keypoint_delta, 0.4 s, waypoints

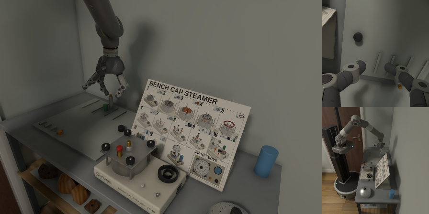R -197 360 820, -3 100 8, -94 -5 33, 36, tips 0 -31 176, 30 123 159, 0 28 178, -30 124 157. Base. Camera 1342, 3 45 89, 100 -7 0

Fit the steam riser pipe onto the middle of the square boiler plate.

R459530653487501483505501500t500500500i500502498m500501500r500500500 B500500500
